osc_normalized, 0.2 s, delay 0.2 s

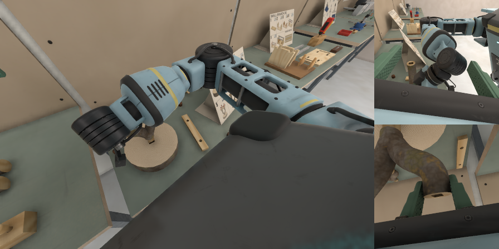R 527 -52 224, 68 -13 -72, 17 99 -2, 40. L 463 74 454, -27 -96 -7, -94 28 -21, 110. Base. Head -41 51. Camera 178 -50 565, 47 -41 -78, -66 -75 0

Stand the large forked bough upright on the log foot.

[-0.001, -0.003, -0.026, -0.001, 0.011, -0.001, 0.44, 0.000, 0.000, 0.000, 0.000, 0.000, 0.000, -1.00, 0.000, 0.000, 0.000, 0.000, 0.000]
